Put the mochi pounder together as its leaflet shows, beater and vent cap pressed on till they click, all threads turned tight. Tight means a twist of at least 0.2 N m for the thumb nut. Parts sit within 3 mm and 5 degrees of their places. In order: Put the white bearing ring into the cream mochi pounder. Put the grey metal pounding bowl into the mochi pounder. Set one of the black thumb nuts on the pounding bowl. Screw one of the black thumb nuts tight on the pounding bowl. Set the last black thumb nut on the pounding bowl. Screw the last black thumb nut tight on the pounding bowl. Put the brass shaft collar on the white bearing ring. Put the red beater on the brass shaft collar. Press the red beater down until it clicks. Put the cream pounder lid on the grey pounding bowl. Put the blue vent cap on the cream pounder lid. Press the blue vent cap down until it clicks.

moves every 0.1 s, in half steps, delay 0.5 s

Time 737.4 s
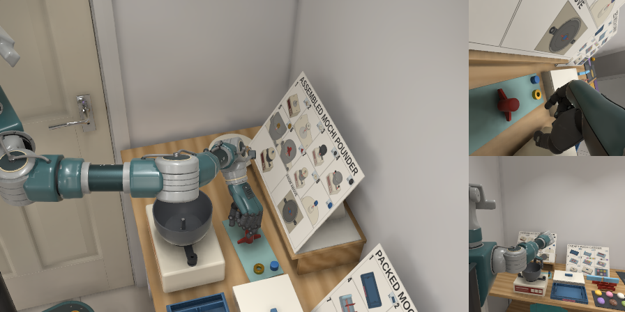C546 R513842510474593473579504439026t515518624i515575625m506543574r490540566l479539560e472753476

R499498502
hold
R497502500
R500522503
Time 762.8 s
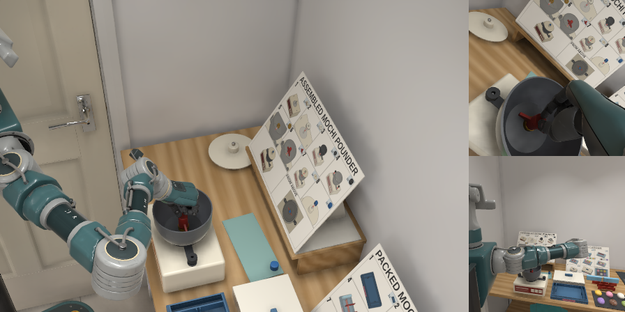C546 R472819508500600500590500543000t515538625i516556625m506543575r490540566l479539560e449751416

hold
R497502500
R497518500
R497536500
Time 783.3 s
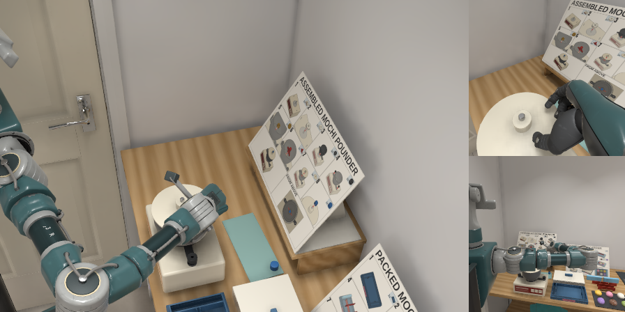C546 R484805502465587535565496576030t515516624i515578625m507544574r490540565l478539559e434755403

R542522499487480471500
R541528497487480471500
R542534496484480472500
R544538497486480470500
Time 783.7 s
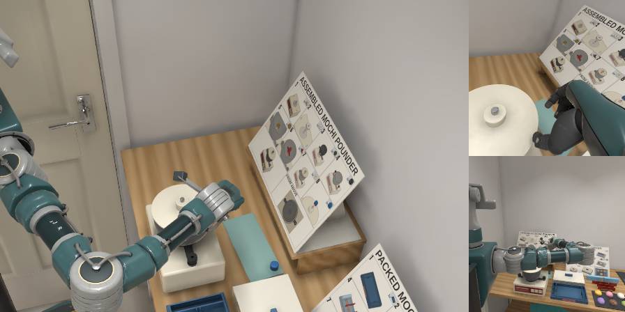C546 R494806501480596520552493585030t515516624i515578625m507544574r490540566l478539559e440752407

R542542496487480471500
R541548495487480471500
R541554495487480471500
R539558496487480471500
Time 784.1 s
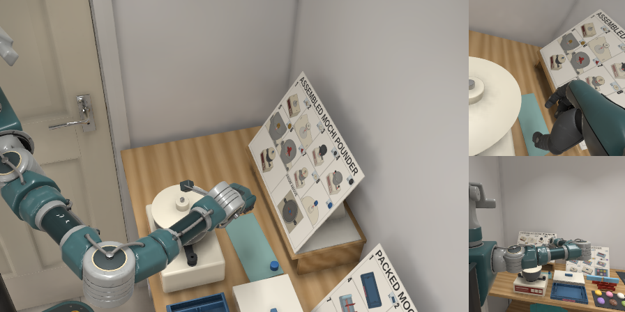C546 R505811500497600509537493592030t515516624i515578625m507544574r490540566l478539559e445750412

R538562495487480471500
R538566495487480469500
R536572494487480469500
R533572494488480470500e526512534
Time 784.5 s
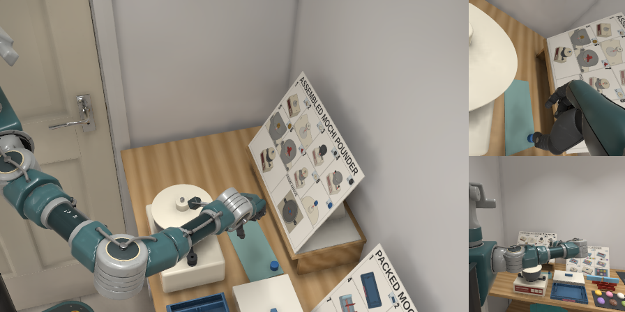C546 R514819499514599501524496597030t515516624i515578625m507544574r490540566l478539559e450750417

R531568494492482472500
R528554494493486476500
R511534496496492486500
R500510500
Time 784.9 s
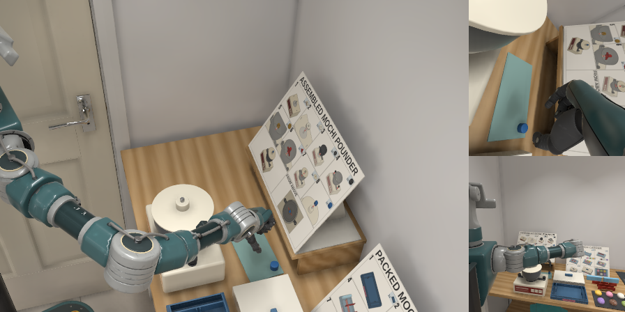C546 R525834497538593495508502600030t515516624i515578625m507544574r490540566l478539559e454753422

hold
hold
hold
hold
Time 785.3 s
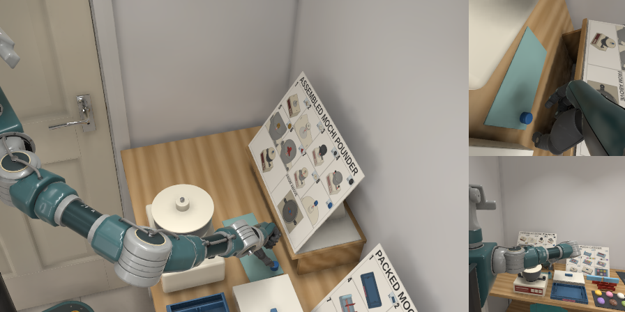C546 R532848496554584494498508600030t515516624i515578625m507544574r490540566l478539559e458758428

hold
R495496503
hold
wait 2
R503520503t500505500i500496500
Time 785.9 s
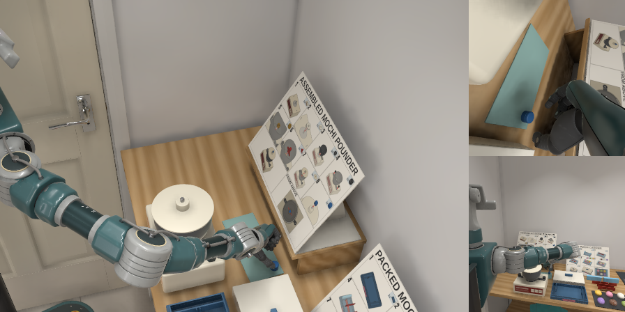C546 R533848496555583494498508600030t515516624i515578625m507544574r490540566l478539559e459759429

R510544503
R507554504i500496500
R503544503t500508499i500492499
R497524500t499500500i499499500
Rt500506499i500493499
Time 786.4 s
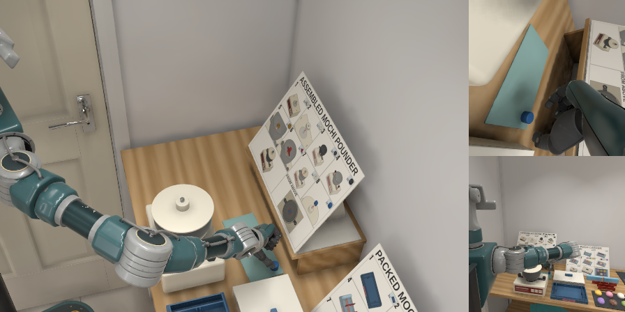C546 R533848496555583494498508600030t515516624i515578625m507544574r490540566l479539559e459759429

Rt500498501i500503501
hold
Rt500499501i500499501
Rt500507500i500492500
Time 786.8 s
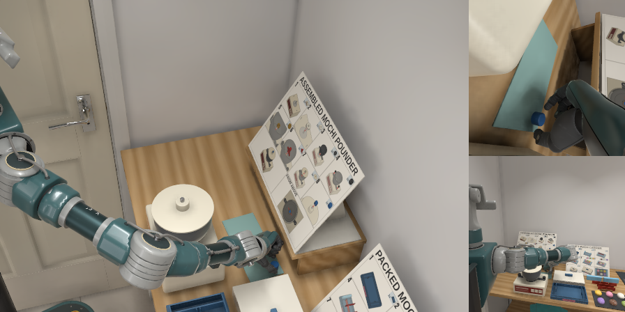C546 R535858497554584494498508600021t516522624i515572625m507544574r490540566l479539559e460767432

Rt500512500i501489500
R496498502t500511498i501490498r500500499
Rt502523492i503479491m500500497r500500497l500500498
Rt504535484i506467483l501500497
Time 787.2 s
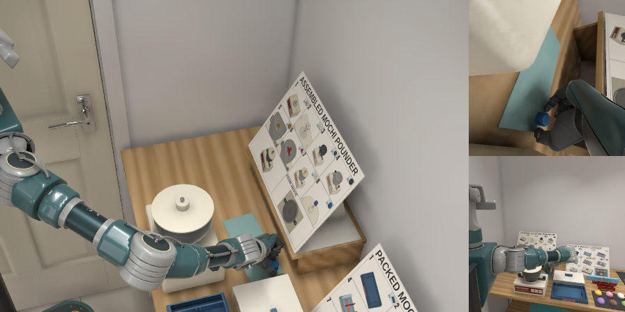C546 R535859496555583494498508600020t515522624i515570625m507544574r490540566l479539559e460768432

Rm500500497r500500497
Rt502525491i504476490m500500497r500500497l501501498
Rt502516495i503483494m500500497l501501498
Rt502515495i503484494m500500497r500500497l500500498
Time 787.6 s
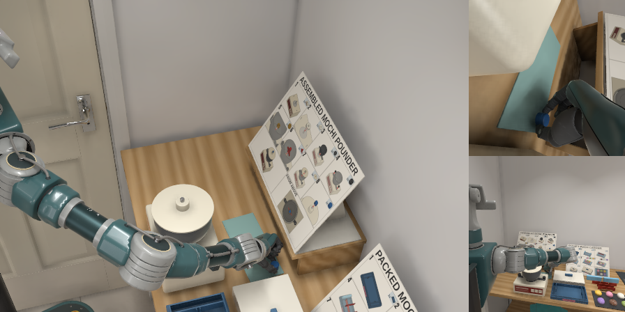C546 R535859496555583494498508600009t515529625i516563626m507544574r490540565l478539559e460768432

Rm500500497l500500498
R494492501m500500497r500501497l500500498
R487468500500498500500
R478440498500494500500i502484495m500500497r500501498l500501498e490462474
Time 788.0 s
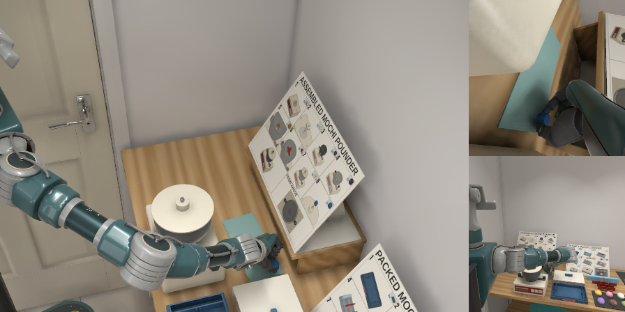C546 R535859496555583494498508600007t515531624i515562625m507544569r490540561l479540556e460768432

R461418494500490500500e479448457
R445408488500486500500t502518494i503482494m500501498r500501499
R435406488500484500500t502521492i504478491l500501499
R431406490499482502500t502525490i504475489r500502499
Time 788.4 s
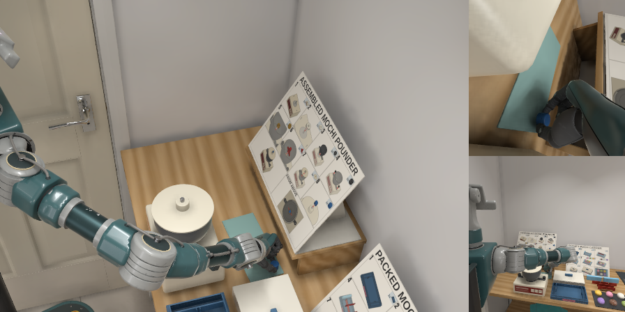C546 R535858496555584494498508600008t515530624i516563625m507544566r490540558l479540553e460767432

R428408493499480502500t503528489i505471487
R427408497499480502500t505531486i502469484
R428408503500480500500t510533485i498467482
R430410510502478501500t512534484i504467482
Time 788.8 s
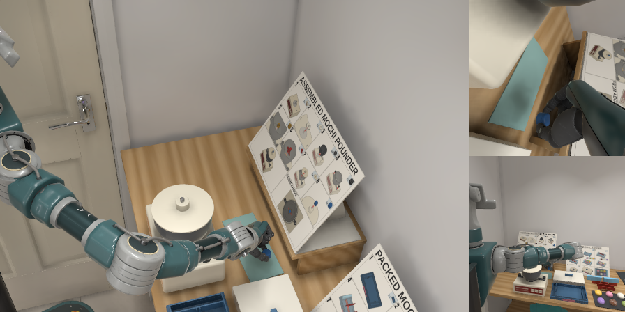C546 R526841495555583499490508599008t515531624i516563625m507545563r490541557l478541551e455758423

R428412519500478503500i506467483
R424416526499480502500
R418426534500482500500
R411440539500482500500
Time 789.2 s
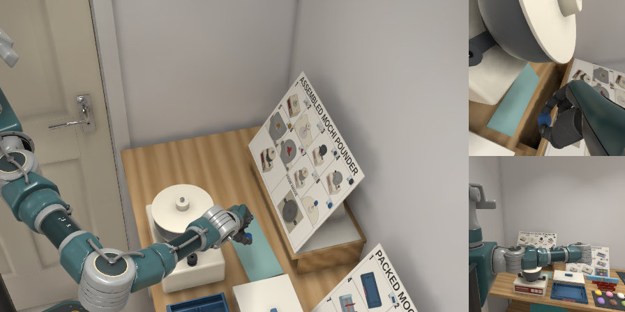C546 R512823493555583506476509597007t510532623i517561625m507545563r490543556l478542551e444754411

R405454541500484503500
R402468541499484502500
R411486536500486500500
R426500527500488500500t501532486i506470485
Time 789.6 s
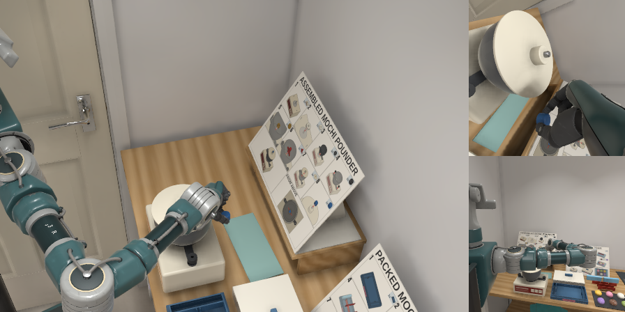C546 R497805497554583514463509592007t517531624i515562625m507545563r490543556l478542551e436754404

R457504514t500524491i504477490m500500499r499501499
Rt499516495i503484495l500501499
R496500502502498501500t499515495i502485495l500500499
hold
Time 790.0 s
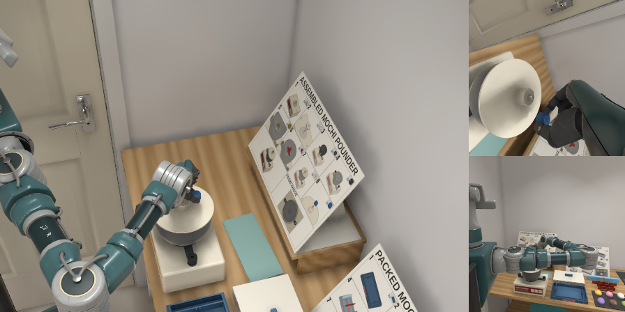C546 R478797505552583520452509587007t519531624i515562625m507545563r490543556l478542551e434753403

Rl501499501
hold
hold
R497500500
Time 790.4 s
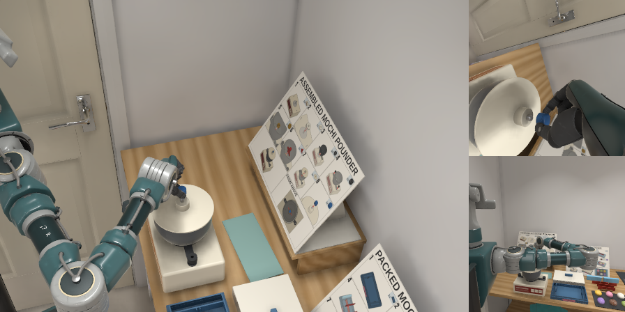C546 R471797508551583522449509585008t517531624i515562625m507545562r490544555l478543550e433753403

hold
R497500500
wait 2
R498508496505500504500
R498518493511500506500
R498522493512502505500
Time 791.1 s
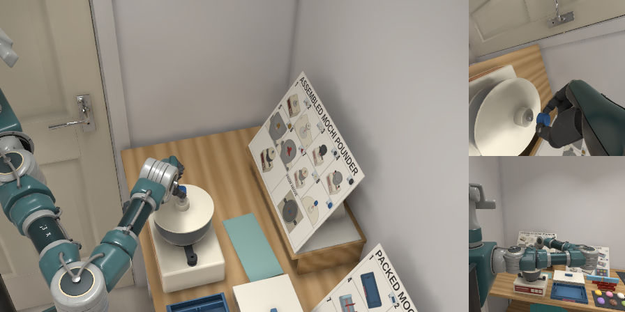C546 R471798508550583523448508585008t516531624i515563625m507545562r490544555l478542551e433753402

R497518497
R496518499
R496518502
R496518502t500515495i503484494m500500501r500499500
R496516502
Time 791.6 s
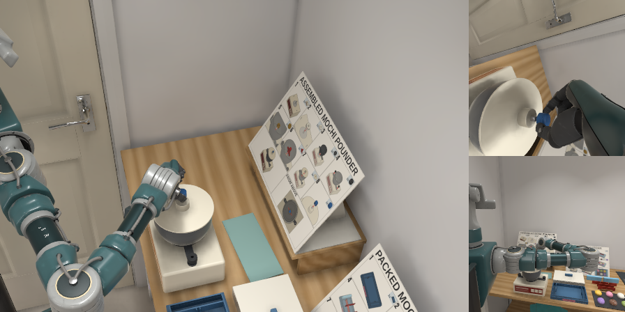C546 R471799507548584525448504585008t516531624i515563625m507545562r490544555l478542551e432754401

R497514500t501517495i503482494
R497510500t503521493i504479492
R497506500t504525491i504476490
R499502502t505529489i505472488
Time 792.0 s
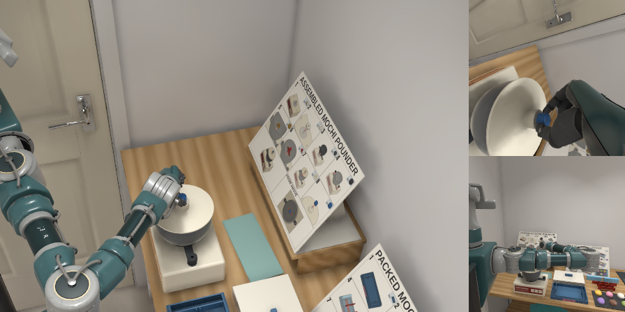C546 R471804507548583528448501586008t516531624i515562625m507545562r490544555l478542551e430754401

R499496502499498502500t506532486i506469485
R499490502t506535484i507467483
R499490502
Rt505528488i505473487r500501500
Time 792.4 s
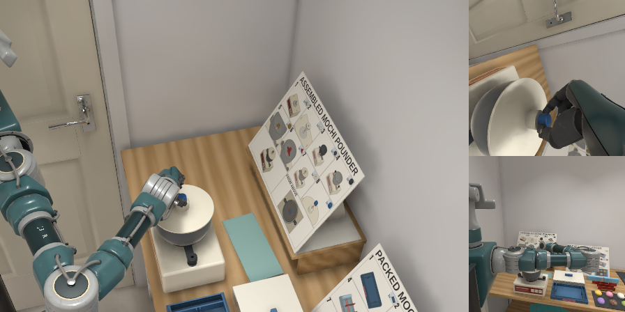C546 R471804507549583528449501586008t514530623i516562625m507545563r490543556l478542551e430754400

Rt504520493i504480492m500501499r500501499l500501499
Rt503515495i502486495
Rt502511497i501489496
Rt501504499i500496499m500499501r500500501l500499501
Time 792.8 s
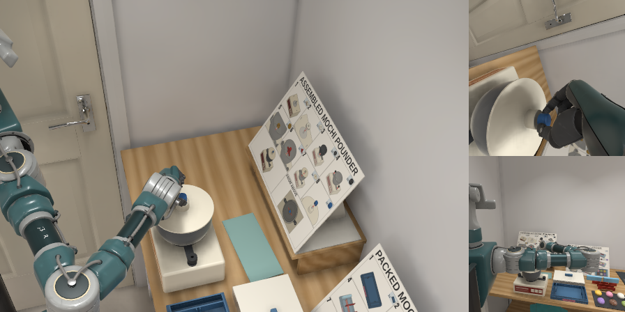C546 R471803507547583528448501585007t514531624i515561625m507545563r490543556l478542551e430754401

Rt499500500i501500500m500499501
Rt499500500i500501500
Rt500499500i500501500
Rt500498500i500501500
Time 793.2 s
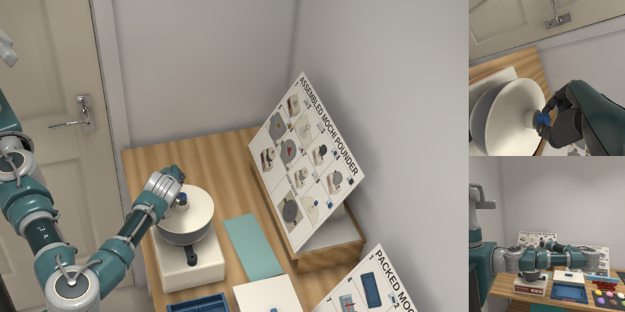C546 R471803507548583528448501585008t515531624i516562625m507546562r490544555l478542550e430754401

Rt500494500i500504500m500500502r500499501l501500501
Ri499505500m500499506r500500503l500500503
Rt500497500i499503500m500498507r500499504l501499503
Ri499501500m499499507r500498507l501498505
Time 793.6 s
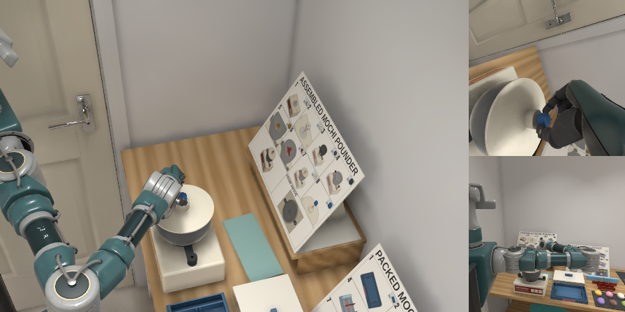C546 R471803507548583528448501585011t514529624i516565625m507545563r490544556l477541551e430754401

R496496502t501500500m499500505l501499503
R496482502m500500502r500499502l500500503
R497470500497500503500m500500502r500500502l500500502
R499472502493500512500m500500502
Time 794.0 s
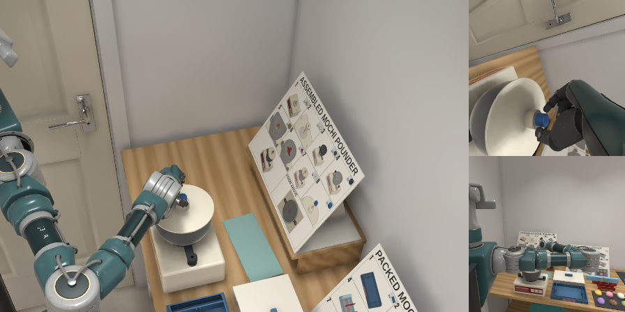C546 R471803507548583528448501585018t514524624i516569625m507544567r490543558l478541553e430754401

R502484504488500521500
R505492507484500526500r500499501l501500501
R505494507483500527500
R503494505482500529500
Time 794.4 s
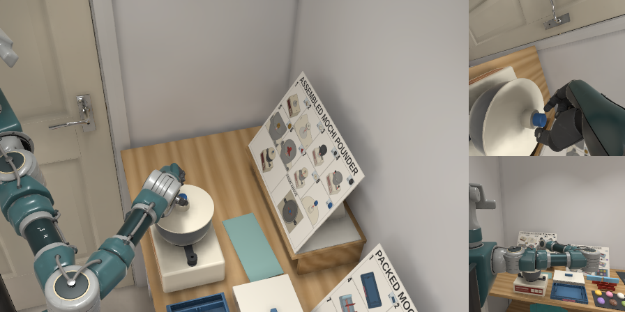C546 R471801507547583528448501585018t515524624i515569625m506543572r490541564l478540557e430754401

R503494503483500530500
R503494503483500530500
R505494504482500529500
R503496505483500527500
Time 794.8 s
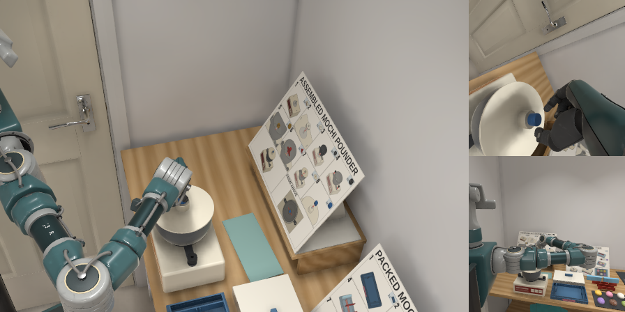C546 R471798507534592520448501585018t515523624i515569625m506543574r490540566l479540559e436753404

R502496504487500523500
R499498502491500514500
R497498500
hold
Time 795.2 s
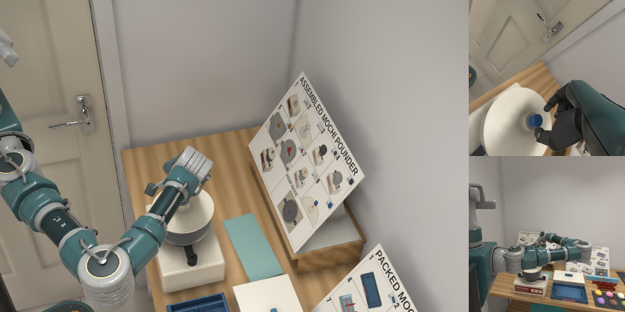C546 R472797507513599509447500585018t515523624i515569625m506543574r490540566l479540559e444751411

hold
R497512503
R499526504e500498503
R499530502
